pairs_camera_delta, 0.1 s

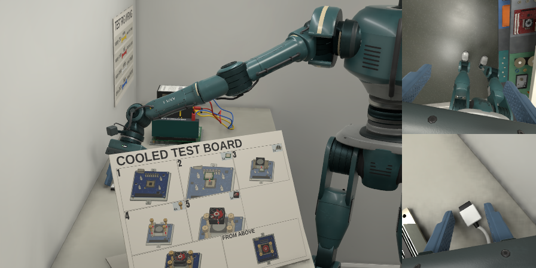R -241 142 1598, -29 94 -21, -89 -18 41, 46. L 596 -85 1303, -3 94 33, -93 -15 34, 110. Base. Camera 678, 3 -94 -33

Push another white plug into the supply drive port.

R: position x=+0 y=+1 z=+0 rotation rx=+0.1 ry=+0.0 rz=+0.0 | L: position x=+0 y=+0 z=+0 | base forward=+0 left=+0 turn_left=+0.0
